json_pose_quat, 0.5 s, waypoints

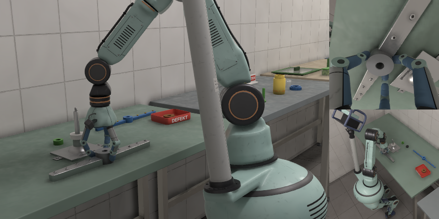R 283 250 23, 1 1 -100, 100 1 1, 47, tips 0 -42 146, 21 15 144, -22 16 144. Base. Camera -616 960 415, 65 -72 -22, -74 -67 -2
{"arm": {"position": [0.283, 0.250, 0.023], "rotation": [0.001, 0.705, 0.709, 0.005], "gripper": 0.047, "thumb": [0.000, -0.042, 0.146], "index": [0.021, 0.015, 0.144], "middle": [-0.022, 0.016, 0.144]}, "base": [0.000, 0.000, 0.000]}

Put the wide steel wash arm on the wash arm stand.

{"arm": {"position": [0.283, 0.250, 0.078], "gripper": 0.032, "thumb": [0.000, -0.021, 0.141], "index": [0.008, 0.002, 0.138], "middle": [-0.009, 0.002, 0.138]}}
